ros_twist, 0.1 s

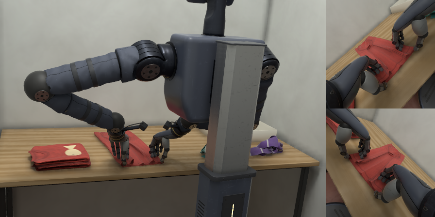R 288 57 27, 3 14 -99, 93 36 8, 36, tips 15 22 124, 21 72 125, 4 72 125, -12 73 121, -28 74 109. L 292 196 27, 2 -14 -99, -92 39 -7, 36, tips 15 -22 124, 21 -72 126, 4 -72 126, -13 -73 122, -28 -75 109. Base. Camera -1074 692 610, 88 -41 -24, -41 -91 7

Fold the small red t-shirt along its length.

right_twist: {linear: {x: 0.004, y: -0.007, z: -0.028}, angular: {x: 0.00, y: 0.00, z: 0.00}}
right_gripper: {position: 0.036}
right_thumb: {thumb_x: 0.000, thumb_y: 0.000, thumb_z: 0.000}
right_index: {index_x: 0.000, index_y: 0.000, index_z: 0.000}
right_middle: {middle_x: 0.000, middle_y: 0.000, middle_z: 0.000}
right_ring: {ring_x: 0.000, ring_y: 0.000, ring_z: 0.000}
right_little: {little_x: 0.000, little_y: 0.000, little_z: 0.000}
left_twist: {linear: {x: 0.002, y: 0.007, z: -0.027}, angular: {x: 0.00, y: 0.00, z: 0.00}}
left_gripper: {position: 0.036}
left_thumb: {thumb_x: 0.000, thumb_y: 0.000, thumb_z: 0.000}
left_index: {index_x: 0.000, index_y: 0.000, index_z: 0.000}
left_middle: {middle_x: 0.000, middle_y: 0.000, middle_z: 0.000}
left_ring: {ring_x: 0.000, ring_y: 0.000, ring_z: 0.000}
left_little: {little_x: 0.000, little_y: 0.000, little_z: 0.000}
cmd_vel: {linear: {x: 0.000, y: 0.000}, angular: {z: 0.00}}
